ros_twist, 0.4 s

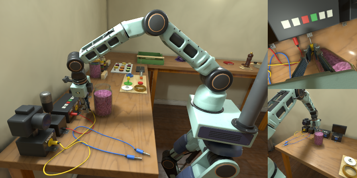R 632 72 46, 4 -26 -96, 14 -95 27, 12. Base. Camera 278 697 489, 15 -89 -42, -98 -19 6

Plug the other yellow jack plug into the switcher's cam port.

twist: {linear: {x: 0.007, y: -0.006, z: 0.002}, angular: {x: 0.00, y: -0.03, z: 0.00}}
gripper: {position: 0.000}
cmd_vel: {linear: {x: 0.000, y: 0.000}, angular: {z: 0.000}}
